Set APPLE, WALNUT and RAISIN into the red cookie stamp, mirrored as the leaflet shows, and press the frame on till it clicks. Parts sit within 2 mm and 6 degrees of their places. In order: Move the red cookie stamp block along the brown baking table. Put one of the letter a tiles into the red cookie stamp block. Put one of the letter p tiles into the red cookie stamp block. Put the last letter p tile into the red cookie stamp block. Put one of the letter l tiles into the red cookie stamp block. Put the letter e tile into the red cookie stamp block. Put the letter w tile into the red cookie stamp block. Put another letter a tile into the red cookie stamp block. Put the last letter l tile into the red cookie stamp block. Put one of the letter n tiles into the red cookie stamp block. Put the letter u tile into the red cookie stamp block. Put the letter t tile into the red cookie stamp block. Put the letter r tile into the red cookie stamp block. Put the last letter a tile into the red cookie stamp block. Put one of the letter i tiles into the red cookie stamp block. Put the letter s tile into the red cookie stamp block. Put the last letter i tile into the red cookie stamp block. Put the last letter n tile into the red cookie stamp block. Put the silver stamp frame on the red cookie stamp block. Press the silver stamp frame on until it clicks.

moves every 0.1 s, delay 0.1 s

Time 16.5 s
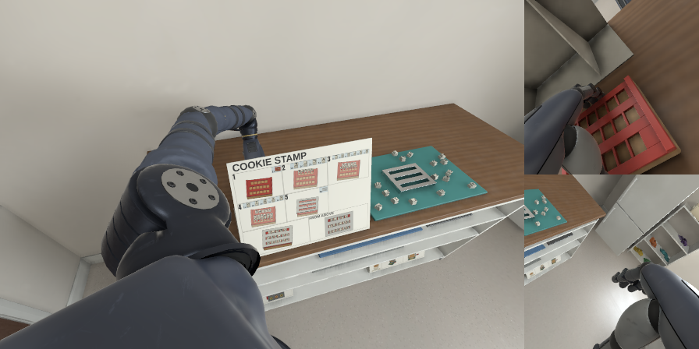C547 R621546250500600500585500552096t515488623i521606624m504606625r487607622l472604602e610530163 L490658404500600500474500597096t515526615i521380615m504380617r487379613l471383592e463576364 E559547

Lt500497502i500506504m500505504r500506504l500504504
L500500500i500501500m500506503r500506504l500504503
Lt501499500m500506503r500506503l500504504
Lt501498500m500501500r500506503l500505503
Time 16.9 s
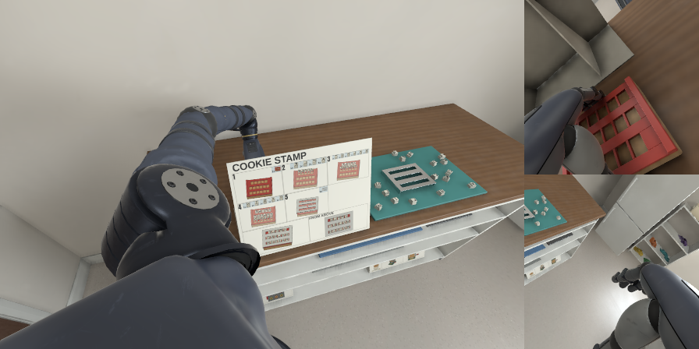C547 R621546250500600500585500552096t515488623i521606624m504606625r487607622l472604602e610530164 L490658404500600500474500597096t515522618i521383618m504386621r488386618l471388597e463576364 E559547

Lt500497502r500500499l500505504
Lt500497502r500499499l500505503
Lt500497502l501505503
Lt500494503l501504503
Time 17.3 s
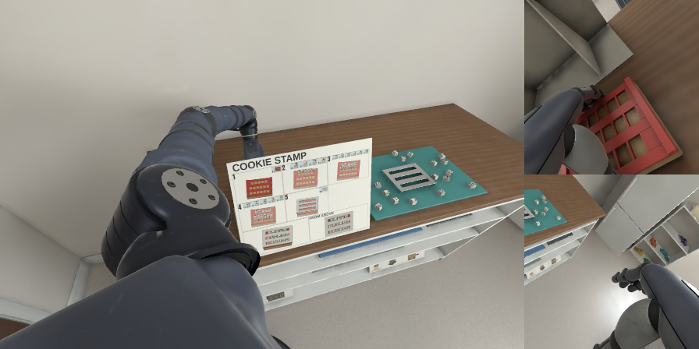C547 R621546250500600500585500552096t515488623i521606624m504606625r487607622l472604602e610530163 L490658404500600500474500597096t515519620i521383617m504386621r487386617l472394601e463576364 E559547

hold
Lt500495502
Lt500498501r500499500l500497498
Lt500494501i500502501m500502500r501500500l500496497
Lt500489502i500505502m500504501r500501500
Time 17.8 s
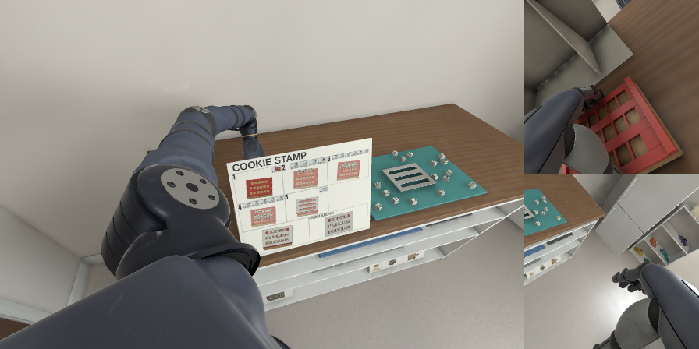C547 R621546250500600500585500552096t515488623i521606624m504606625r487607622l472604602e610530163 L490658404500600500474500597096t515515622i521383617m504386621r487386617l472396602e463576364 E559547

Lt500486503i500506503m500505501r500502501
Lt500489502m500505501
hold
Lt500491502r500503501
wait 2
L500496500
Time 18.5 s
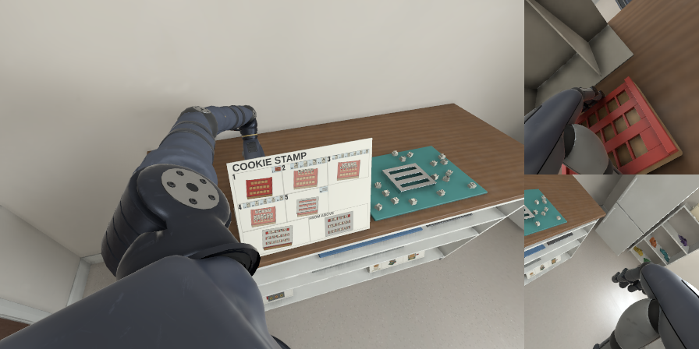C547 R621546250500600500585500552096t515488623i521606624m504606625r487607622l472604602e610530163 L490658404500600500474501597096t515511622i521385619m504387621r488387618l472392599e463576364 E559547

L500492500
L500486500
L500481500
L499478499
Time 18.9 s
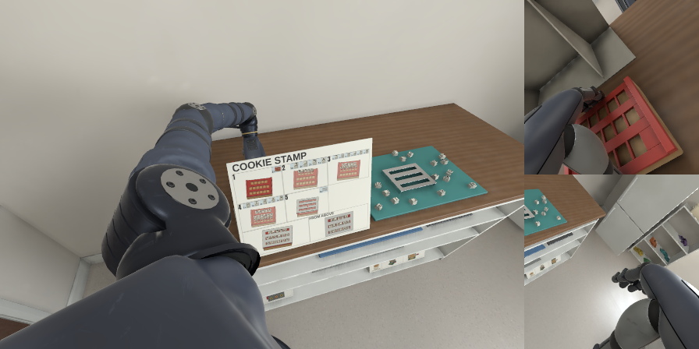C547 R621546250500600500585500552096t515488623i521606624m504606625r487607622l472604602e610530163 L490654403500600500474500597096t516511622i521385619m504387621r488387618l472392599e461574364 E559547

L499479499
L499482500t498490502i500503501m500505501r501501500
L497484501
L491482504
